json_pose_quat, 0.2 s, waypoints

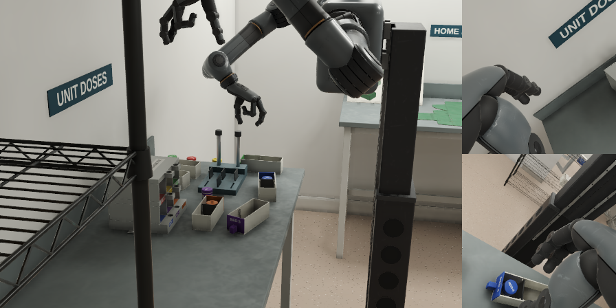R 367 -165 228, -4 1 -100, -99 13 4, 48, tips 17 15 124, 26 79 125, 6 79 124, -13 40 66. L 375 487 589, 0 0 -100, -100 0 0, 96, tips 17 13 122, 29 -106 123, 6 -107 125, -13 -40 67. Base. Camera 8 1807 771, 20 -93 -31, -98 -21 0
{"right": {"position": [0.367, -0.165, 0.228], "rotation": [0.012, 0.659, -0.752, -0.017], "gripper": 0.048, "thumb": [0.017, 0.015, 0.124], "index": [0.026, 0.079, 0.125], "middle": [0.006, 0.079, 0.124], "ring": [-0.013, 0.040, 0.066]}, "left": {"position": [0.375, 0.487, 0.589], "rotation": [0.000, 0.707, -0.707, 0.000], "gripper": 0.096, "thumb": [0.017, 0.013, 0.122], "index": [0.029, -0.106, 0.123], "middle": [0.006, -0.107, 0.125], "ring": [-0.013, -0.040, 0.067]}, "base": [0.000, 0.000, 0.000]}

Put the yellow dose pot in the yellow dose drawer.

{"right": {"position": [0.378, -0.176, 0.231], "rotation": [0.011, 0.595, -0.804, -0.018], "index": [0.027, 0.079, 0.125]}}
